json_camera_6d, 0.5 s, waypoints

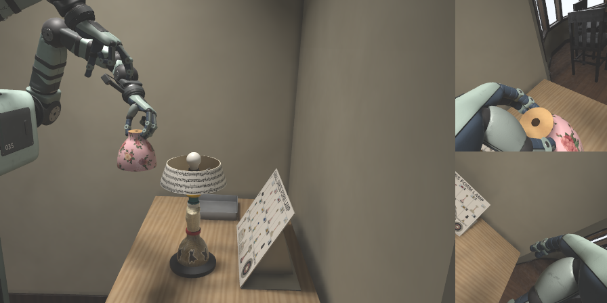R -270 -176 850, -3 96 27, 99 8 -14, 81, tips 13 -11 103, 20 89 104, 5 90 105, -9 33 56. L -251 -51 1036, -20 95 -24, -94 -12 31, 37, tips 12 -13 104, 19 -62 105, 5 -63 105, -8 -36 47. Base. Camera 1457, 3 -96 -27
{"right": {"position": [-0.270, -0.176, 0.850], "rotation": [0.160, -0.266, 0.951, 0.987, 0.077, -0.145], "gripper": 0.081, "thumb": [0.013, -0.011, 0.103], "index": [0.020, 0.089, 0.104], "middle": [0.005, 0.090, 0.105], "ring": [-0.009, 0.033, 0.056]}, "left": {"position": [-0.251, -0.051, 1.036], "rotation": [-0.269, -0.289, -0.919, -0.941, -0.122, 0.314], "gripper": 0.037, "thumb": [0.012, -0.013, 0.104], "index": [0.019, -0.062, 0.105], "middle": [0.005, -0.063, 0.105], "ring": [-0.008, -0.036, 0.047]}, "base": [0.000, 0.000, 0.000]}

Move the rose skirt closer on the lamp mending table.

{"right": {"position": [-0.269, -0.176, 0.850], "rotation": [0.160, -0.266, 0.951, 0.986, 0.078, -0.144], "gripper": 0.081, "thumb": [0.013, -0.010, 0.103], "index": [0.020, 0.089, 0.104], "middle": [0.005, 0.090, 0.105], "ring": [-0.009, 0.033, 0.055]}, "left": {"position": [-0.256, 0.132, 1.082], "rotation": [-0.271, -0.286, -0.919, -0.942, -0.117, 0.315], "gripper": 0.022, "thumb": [0.014, -0.035, 0.099], "index": [0.019, -0.051, 0.103], "middle": [0.005, -0.052, 0.102], "ring": [-0.008, -0.036, 0.047]}, "base": [0.000, 0.000, 0.000]}
